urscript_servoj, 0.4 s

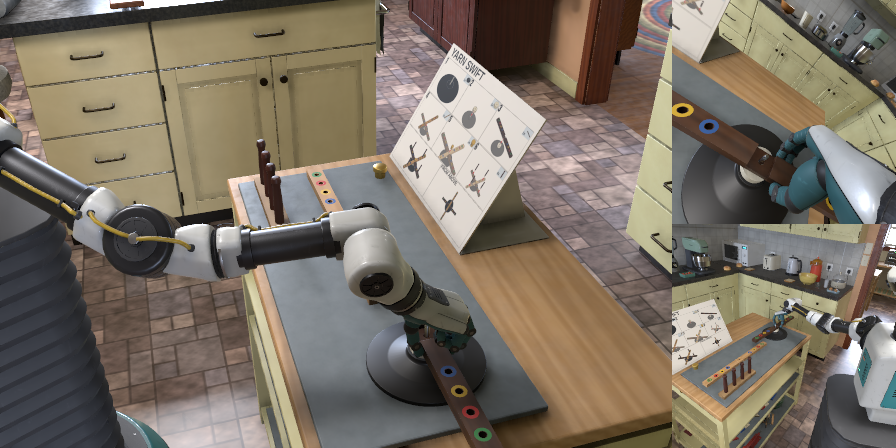R joints 41 55 44 52 -60 -12, 468 -725 76, 3 7 -100, 90 -44 0, 33, tips 15 22 124, 24 71 125, 7 71 125, -10 43 57, -20 39 54. Torso joints 317. Base. Camera -157 -1274 841, 52 65 -55, 76 -65 -3
servoj([0.7183, 0.9681, 0.7653, 0.9036, -1.0523, -0.2020])
rq_move(166)
set_thumb([0.015, 0.022, 0.124])
set_index([0.024, 0.071, 0.125])
set_middle([0.007, 0.071, 0.125])
set_ring([-0.010, 0.043, 0.057])
set_little([-0.020, 0.039, 0.054])
set_torso([0.317])
set_base([0.000, 0.000, 0.0000])

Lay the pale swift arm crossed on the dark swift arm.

servoj([0.7195, 0.9681, 0.7638, 0.9042, -1.0533, -0.2034])
rq_move(120)
set_thumb([0.015, 0.013, 0.124])
set_index([0.024, 0.079, 0.125])
set_middle([0.006, 0.079, 0.125])
set_ring([-0.010, 0.041, 0.064])
set_little([-0.020, 0.039, 0.057])
set_base([0.000, 0.000, -0.0002])
